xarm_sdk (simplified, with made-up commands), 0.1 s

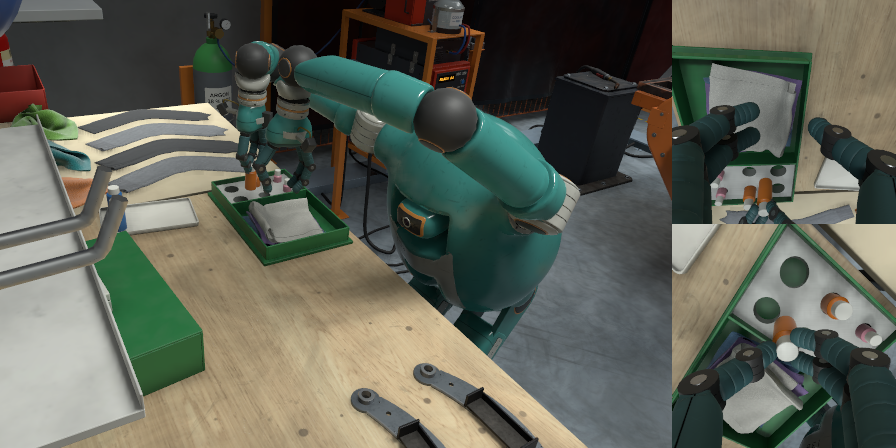R 387 -312 113, 0 -4 -100, -84 -55 2, 9, tips 0 -13 145, 12 13 146, -12 13 147. L 427 -126 154, 8 -7 -99, 99 -12 9, 39, tips 0 29 145, 12 -28 146, -12 -28 146. Base. Camera 978 697 654, -56 -66 -51, -79 61 7
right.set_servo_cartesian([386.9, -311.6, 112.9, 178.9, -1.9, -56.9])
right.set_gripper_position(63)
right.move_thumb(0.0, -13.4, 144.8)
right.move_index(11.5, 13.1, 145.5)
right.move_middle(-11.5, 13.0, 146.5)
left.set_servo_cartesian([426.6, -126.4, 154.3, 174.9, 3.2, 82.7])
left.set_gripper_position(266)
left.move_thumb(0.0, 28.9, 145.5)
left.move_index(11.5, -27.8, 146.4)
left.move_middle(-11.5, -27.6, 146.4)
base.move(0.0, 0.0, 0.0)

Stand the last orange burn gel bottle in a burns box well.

right.set_servo_cartesian([366.2, -307.7, 105.1, 178.8, -1.6, -56.9])
right.set_gripper_position(0)
right.move_thumb(0.0, -8.8, 143.3)
right.move_index(11.5, 9.6, 144.0)
right.move_middle(-11.5, 9.5, 145.0)
left.set_servo_cartesian([426.6, -126.5, 154.3, 174.8, 3.1, 82.7])
left.set_gripper_position(265)
left.move_thumb(0.0, 28.2, 145.4)
left.move_index(11.5, -27.3, 146.3)
left.move_middle(-11.5, -27.7, 146.3)
